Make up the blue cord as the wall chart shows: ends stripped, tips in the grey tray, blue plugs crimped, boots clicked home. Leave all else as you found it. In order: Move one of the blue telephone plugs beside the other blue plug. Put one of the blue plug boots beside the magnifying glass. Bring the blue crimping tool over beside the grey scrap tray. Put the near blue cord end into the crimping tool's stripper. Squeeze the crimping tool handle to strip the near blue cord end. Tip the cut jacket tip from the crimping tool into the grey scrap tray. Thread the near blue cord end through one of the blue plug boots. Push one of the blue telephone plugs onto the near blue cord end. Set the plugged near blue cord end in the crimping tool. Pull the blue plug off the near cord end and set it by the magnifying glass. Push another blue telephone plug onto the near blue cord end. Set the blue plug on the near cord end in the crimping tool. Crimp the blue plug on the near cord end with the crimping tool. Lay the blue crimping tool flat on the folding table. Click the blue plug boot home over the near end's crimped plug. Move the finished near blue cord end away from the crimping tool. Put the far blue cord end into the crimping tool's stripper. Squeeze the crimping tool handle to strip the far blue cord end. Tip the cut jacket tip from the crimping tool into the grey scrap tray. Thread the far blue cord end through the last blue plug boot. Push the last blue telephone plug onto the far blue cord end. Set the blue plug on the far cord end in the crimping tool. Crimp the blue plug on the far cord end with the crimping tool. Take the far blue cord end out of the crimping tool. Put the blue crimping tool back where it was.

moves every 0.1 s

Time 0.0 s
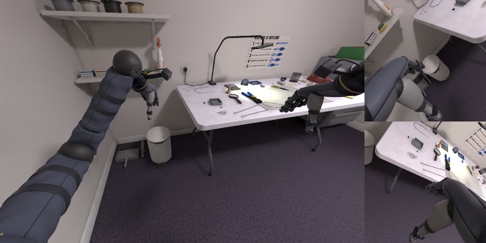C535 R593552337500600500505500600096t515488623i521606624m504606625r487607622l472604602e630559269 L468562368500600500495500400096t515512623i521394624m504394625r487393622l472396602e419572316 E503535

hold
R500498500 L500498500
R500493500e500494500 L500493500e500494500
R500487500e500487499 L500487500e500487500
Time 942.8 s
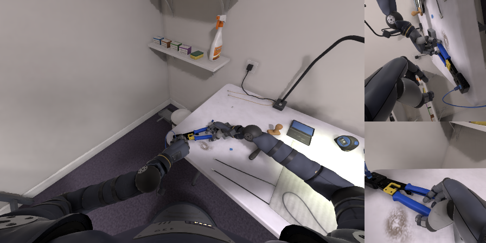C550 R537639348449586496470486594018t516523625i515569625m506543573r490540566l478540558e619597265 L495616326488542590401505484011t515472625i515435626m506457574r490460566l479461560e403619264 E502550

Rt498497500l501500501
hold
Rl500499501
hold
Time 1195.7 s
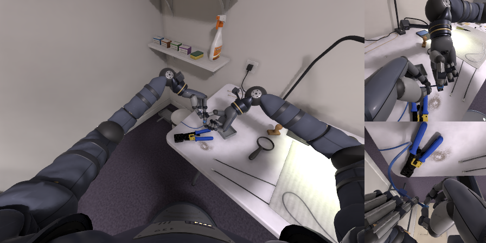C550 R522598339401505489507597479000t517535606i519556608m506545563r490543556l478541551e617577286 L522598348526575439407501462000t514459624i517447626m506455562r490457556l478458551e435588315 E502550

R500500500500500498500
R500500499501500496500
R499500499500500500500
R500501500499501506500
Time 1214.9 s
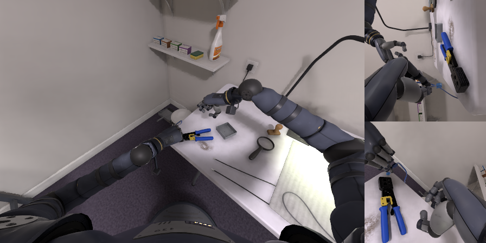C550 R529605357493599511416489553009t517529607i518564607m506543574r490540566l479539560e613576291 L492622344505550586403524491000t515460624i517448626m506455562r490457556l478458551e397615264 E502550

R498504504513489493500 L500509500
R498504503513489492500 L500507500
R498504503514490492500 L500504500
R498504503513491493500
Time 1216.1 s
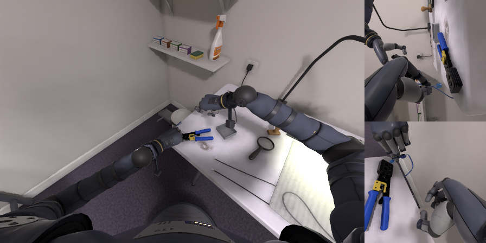C550 R528607360504593537405492531009t517529607i518564607m506543574r490540566l479539560e613577291 L492625344505550587403524492000t515460624i517448626m506455562r490457556l478458551e397616262 E502550

hold
hold
hold
hold
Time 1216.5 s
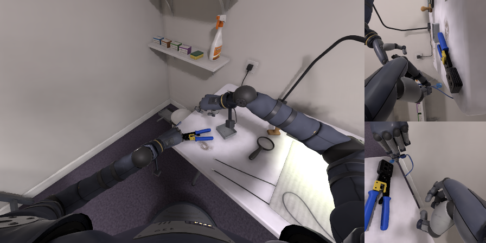C550 R528607360504593537405492531009t517529607i518564607m506543574r490540566l479539560e613577291 L492625344505550587403524492000t515460624i517448626m506455562r490457556l478458551e397616262 E502550

hold
hold
hold
hold
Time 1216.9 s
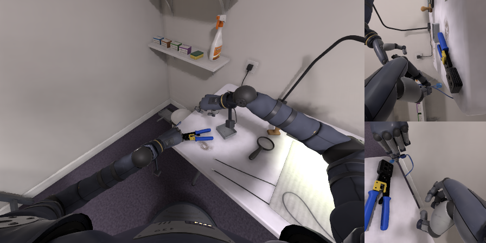C550 R528607360504593537405492531009t517529607i518564607m506543574r490540566l479539560e613577291 L492625344505550587403524492000t515460624i517448626m506455562r490457556l478458551e397616262 E502550

hold
hold
hold
hold
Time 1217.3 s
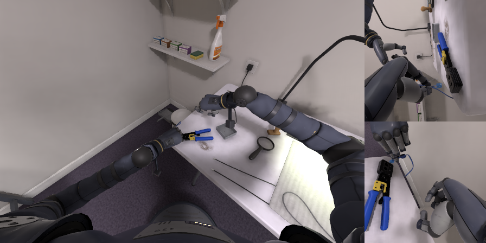C550 R528607360504593537405492531009t517529607i518564607m506543574r490540566l479539560e613577291 L492625344505550587403524492000t515460624i517448626m506455562r490457556l478458551e397616262 E502550

hold
hold
hold
hold
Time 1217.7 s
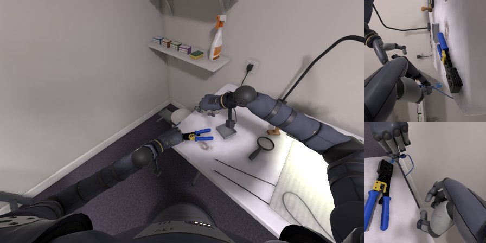C550 R528607360504593537405492531009t517529607i518564607m506543574r490540566l479539560e613577291 L492625344505550587403524492000t515460624i517448626m506455562r490457556l478458551e397616262 E502550

hold
hold
hold
hold
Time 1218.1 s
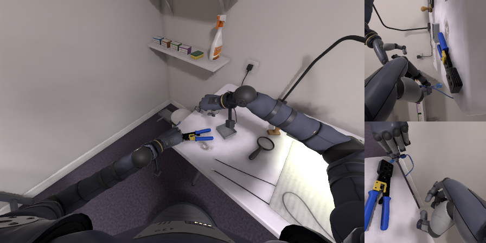C550 R528607360504593537405492531009t517529607i518564607m506543574r490540566l479539560e613577291 L492625344505550587403524492000t515460624i517448626m506455562r490457556l478458551e397616262 E502550

hold
Lt503488496
hold
hold
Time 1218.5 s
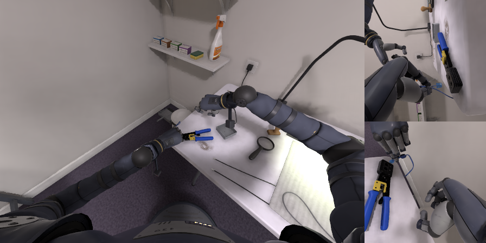C550 R528607360504593537405492531009t517529607i518564607m506543574r490540566l479539560e613577291 L492625344505550587403524492000t515460624i517448626m506455562r490457556l478458551e397616262 E502550

hold
hold
hold
hold
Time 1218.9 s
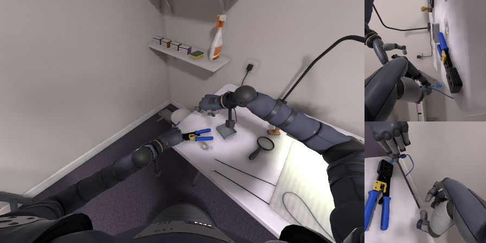C550 R528607360504593537405492531009t517529607i518564607m506543574r490540566l479539560e613577291 L492625344505550587403524492000t515460624i517448626m506455562r490457556l478458551e397616262 E502550

hold
hold
hold
hold
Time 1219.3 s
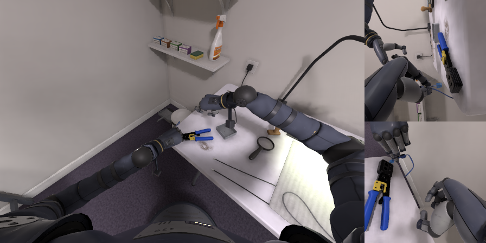C550 R528607360504593537405492531009t517529607i518564607m506543574r490540566l479539560e613577291 L492625344505550587403524492000t515460624i517448626m506455562r490457556l478458551e397616262 E502550

hold
hold
hold
R491509505 L500501500
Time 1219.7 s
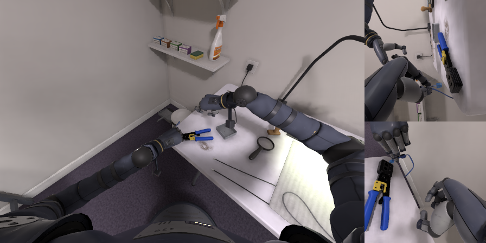C550 R528607360504593537405492531009t517529607i518564607m506543574r490540566l479539560e613577291 L492625344505550587403524492000t515460624i517448626m506455562r490457556l478458551e397616262 E502550

R482518509 L500503500
R479523511 L500504500
R480523512 L500504500
R482523511 L501503499
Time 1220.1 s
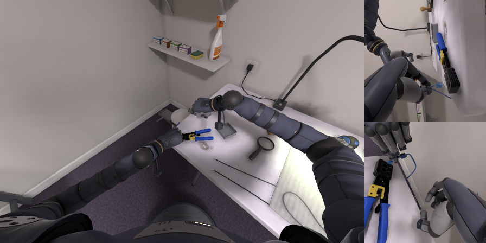C550 R520616364504593537405492531009t517529607i518564607m506543574r490540566l479539560e606582295 L492627343505550587403524492000t515460624i517448626m506455562r490457556l478458551e398616261 E502550

R483524511 L501503499
R485526512 L501503500
R487527512e484509506 L500503500
R490527512e486508505 L500504500
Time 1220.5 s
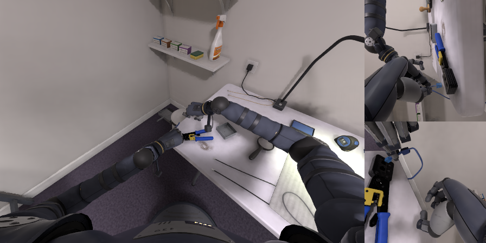C550 R514628370504593536405492531009t517529607i518564607m506543574r490540566l479539560e598587298 L492628343505550587403524492000t515460624i517448626m506455562r490457556l478458551e398617260 E502550

R493526511 L500504499
R497517506
hold
R500499500
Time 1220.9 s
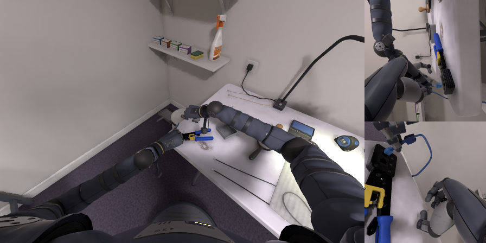C550 R512635373504593537405492531009t517529607i518564607m506543574r490540566l479539560e595589299 L492629343505550587403524492000t515460624i517448626m506455562r490457556l478458551e398617260 E502550

hold
R500500500
hold
hold
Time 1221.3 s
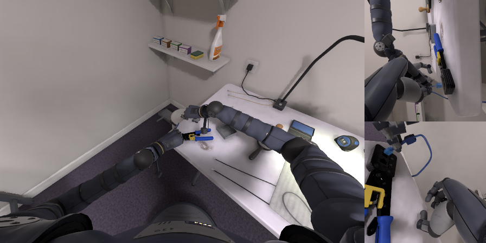C550 R512635373504593537405492531009t517529607i518564607m506543574r490540566l479539560e595589299 L492629343505550587403524492000t515460624i517448626m506455562r490457556l478458551e398617260 E502550

hold
hold
hold
hold
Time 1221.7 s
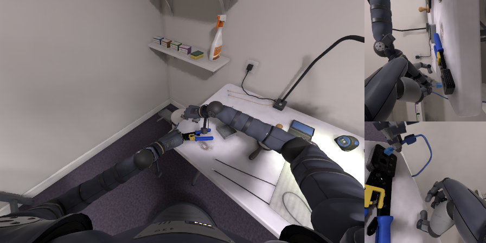C550 R512635373504593537405492531009t517529607i518564607m506543574r490540566l479539560e595589299 L492629343505550587403524492000t515460624i517448626m506455562r490457556l478458551e398617260 E502550

hold
L501501500500502503500
L501502501500503505500
L501502501500504505500
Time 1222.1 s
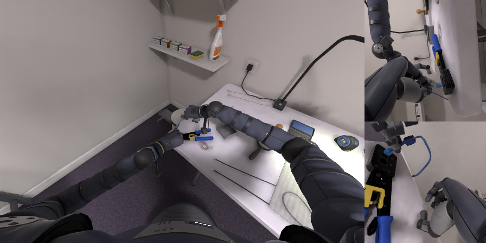C550 R512635373504593537405492531009t517529607i518564607m506543574r490540566l479539560e595589299 L493629343505550586402520494000t515460624i517448626m506455562r490457556l478458551e398616262 E502550

L501502500500505504500
L501502500501504504500
L501502500501504504500
L500501500500503503500
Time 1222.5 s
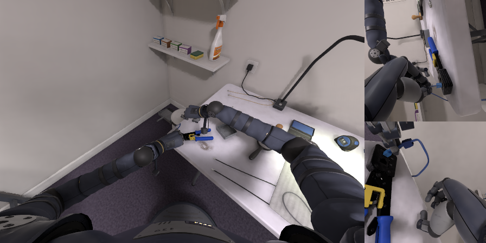C550 R512635373504593537405492531009t517529607i518564607m506543574r490540566l479539560e595589299 L493630344507549587401514500000t515460624i517448626m506455562r490457556l478458551e395612266 E502550

L500500500
hold
hold
hold
